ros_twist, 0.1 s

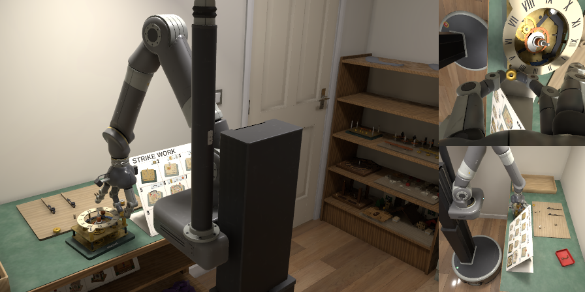R 439 116 118, 0 0 -100, 99 11 0, 20, tips 0 -24 176, 30 115 165, 0 19 178, -30 115 165. Base. Camera -746 699 842, 71 -61 -35, -65 -76 3

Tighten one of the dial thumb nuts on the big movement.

twist: {linear: {x: 0.000, y: 0.000, z: 0.000}, angular: {x: -0.01, y: 0.03, z: -1.61}}
gripper: {position: 0.005}
thumb: {thumb_x: 0.000, thumb_y: 0.000, thumb_z: 0.000}
index: {index_x: 0.000, index_y: 0.000, index_z: 0.000}
middle: {middle_x: 0.000, middle_y: 0.000, middle_z: 0.000}
ring: {ring_x: 0.000, ring_y: 0.000, ring_z: 0.000}
cmd_vel: {linear: {x: 0.000, y: 0.000}, angular: {z: 0.00}}
